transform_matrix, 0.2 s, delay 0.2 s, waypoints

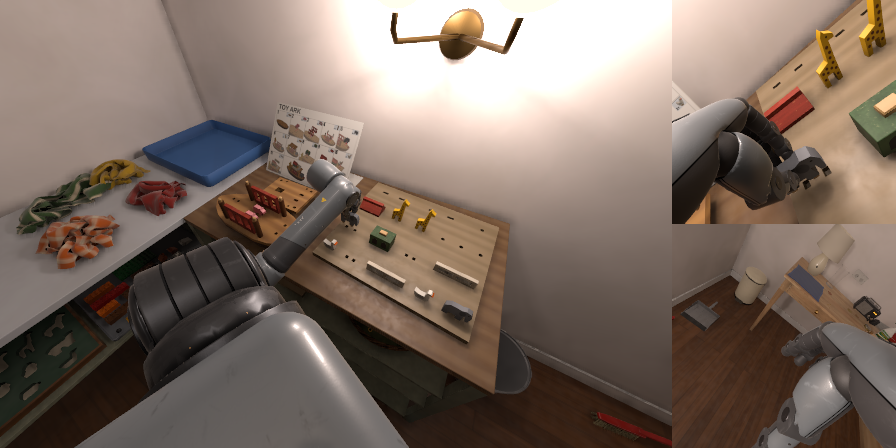R 421 -437 340, 0 0 -100, 36 -93 0, 96, tips 17 -13 122, 29 106 123, 6 107 125, -18 107 121. L 483 473 90, 0 0 -100, -96 -29 0, 8, tips 17 -34 123, 24 -58 125, 6 -58 124, -13 -41 58. Base. Head 52 46. Camera 101 63 613, 43 55 -72, 78 -62 0
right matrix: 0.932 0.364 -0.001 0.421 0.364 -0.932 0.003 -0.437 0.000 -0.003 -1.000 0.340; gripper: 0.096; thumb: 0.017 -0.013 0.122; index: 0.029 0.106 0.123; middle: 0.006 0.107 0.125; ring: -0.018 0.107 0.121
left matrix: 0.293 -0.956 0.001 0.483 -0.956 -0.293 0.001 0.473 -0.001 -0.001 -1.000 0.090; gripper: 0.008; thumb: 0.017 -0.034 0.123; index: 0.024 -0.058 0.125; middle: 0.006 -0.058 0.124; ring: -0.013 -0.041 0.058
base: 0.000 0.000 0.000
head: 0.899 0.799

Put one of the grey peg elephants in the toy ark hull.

right matrix: 0.931 0.365 0.000 0.421 0.365 -0.931 -0.002 -0.437 -0.001 0.002 -1.000 0.341
left matrix: 0.292 -0.956 -0.001 0.461 -0.956 -0.292 0.000 0.501 0.000 0.001 -1.000 0.116; gripper: 0.000; thumb: 0.022 -0.067 0.106; index: 0.022 -0.039 0.117; middle: 0.006 -0.041 0.115; ring: -0.013 -0.041 0.057
